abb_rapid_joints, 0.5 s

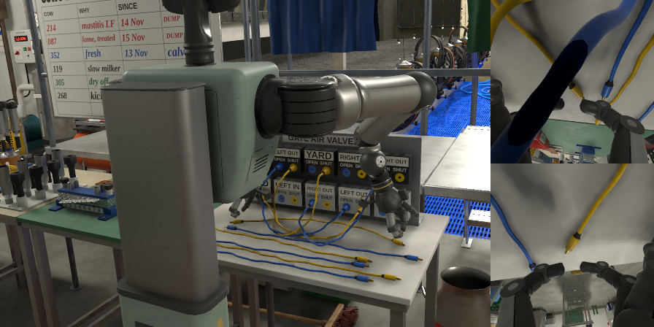R joints 91 27 -124 81 -71 -10 147, 575 -312 41, 7 -36 -93, 100 1 7, 21, tips 0 -20 129, 23 102 129, 0 19 131, -23 103 129. L joints 92 19 -126 88 -72 -9 157, 547 232 39, 9 35 -93, -100 6 -8, 21, tips 0 20 129, 23 -101 130, 0 -19 130, -23 -103 129. Torso joints 764. Base. Camera -842 -633 668, 83 49 -27, 50 -87 -6
T_ROB_R: MoveAbsJ [90.8,27.2,-124.5,81.3,-71.5,-10.2,146.6], vmax, fine, tool0;
T_ROB_R: g_MoveTo 20.9;
T_ROB_R: Set_thumb [0.0,-20.1,129.0];
T_ROB_R: Set_index [23.0,101.7,129.2];
T_ROB_R: Set_middle [0.0,18.5,130.9];
T_ROB_R: Set_ring [-23.0,103.0,128.9];
T_ROB_L: MoveAbsJ [92.0,19.2,-126.2,87.8,-71.8,-9.4,157.3], vmax, fine, tool0;
T_ROB_L: g_MoveTo 21.1;
T_ROB_L: Set_thumb [0.0,20.2,128.8];
T_ROB_L: Set_index [23.0,-101.4,130.0];
T_ROB_L: Set_middle [0.0,-18.7,130.3];
T_ROB_L: Set_ring [-23.0,-102.7,129.0];
Set_torso [764.3];
Set_base [0.0,0.0,0.0];

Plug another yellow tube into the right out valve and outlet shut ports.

T_ROB_R: MoveAbsJ [89.5,24.7,-122.9,76.7,-73.8,-7.7,150.6], vmax, fine, tool0;
T_ROB_R: Set_thumb [0.0,-20.5,129.1];
T_ROB_R: Set_middle [0.0,18.4,130.9];
T_ROB_R: Set_ring [-23.0,102.8,129.1];
T_ROB_L: MoveAbsJ [91.0,18.8,-124.7,83.9,-73.6,-6.8,161.3], vmax, fine, tool0;
T_ROB_L: Set_thumb [0.0,20.0,128.8];
T_ROB_L: Set_index [23.0,-114.1,116.4];
T_ROB_L: Set_middle [0.0,-19.5,130.4];
T_ROB_L: Set_ring [-23.0,-103.0,129.4];
Set_base [-0.1,0.0,0.0];
